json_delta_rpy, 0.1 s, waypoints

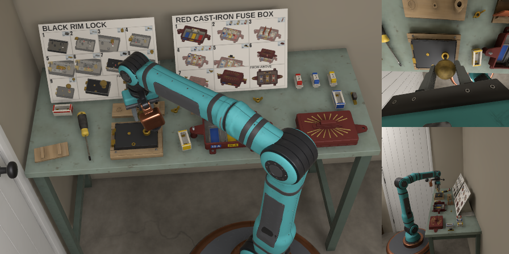R 254 488 144, 1 0 -100, 58 -81 1, 44. Camera -770 -70 1521, 58 22 -78, 31 -95 -4

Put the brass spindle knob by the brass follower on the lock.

{"arm": {"position": {"x": -0.4, "y": -0.4, "z": -2.7}, "rotation": {"roll": 0.2, "pitch": 0.6, "yaw": -0.2}, "grip": 0.31}}
